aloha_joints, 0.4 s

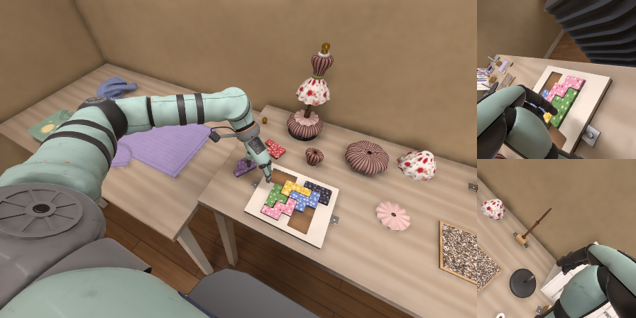R joints -12 89 38 100 116 -90 33, 399 -525 306, 0 0 -100, 100 0 0, 81, tips 13 -10 103, 18 89 104, 3 89 105. L joints 54 59 -59 96 131 -78 -51, 426 174 58, 2 -1 -100, 31 95 -1, 43, tips 13 -1 105, 13 -77 106, 5 -37 62. Torso joints 295. Base. Head 29 48. Camera 99 37 568, 53 32 -78, 48 -87 -4
[0.945, 1.022, -1.038, 1.671, 2.280, -1.356, -0.886, 0.53, 0.013, -0.001, 0.105, 0.013, -0.077, 0.106, 0.005, -0.037, 0.062, -0.212, 1.551, 0.672, 1.753, 2.025, -1.570, 0.584, 1.00, 0.013, -0.010, 0.103, 0.018, 0.089, 0.104, 0.003, 0.089, 0.105, 0.295, 0.000, 0.000, 0.000, 0.506, 0.838]

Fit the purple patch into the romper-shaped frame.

[1.032, 0.934, -1.050, 1.301, 2.505, -1.700, -1.132, 0.54, 0.013, -0.002, 0.105, 0.013, -0.077, 0.106, 0.005, -0.037, 0.062, -0.213, 1.550, 0.675, 1.754, 2.025, -1.572, 0.585, 1.00, 0.013, -0.010, 0.103, 0.018, 0.089, 0.104, 0.003, 0.089, 0.105, 0.295, 0.000, 0.000, 0.000, 0.506, 0.837]
